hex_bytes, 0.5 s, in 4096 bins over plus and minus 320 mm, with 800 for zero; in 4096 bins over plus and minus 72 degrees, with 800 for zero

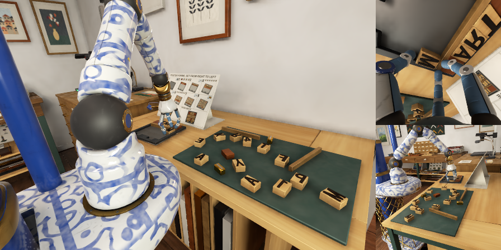R -103 330 846, 11 98 14, 61 -17 77, 44, tips 0 -59 147, 13 8 148, -14 8 148. Base. Camera 372, -3 36 93, 100 7 0

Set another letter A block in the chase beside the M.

7F680F79B800800800B088008008007FC7FF7FA8087FF7F8800800800
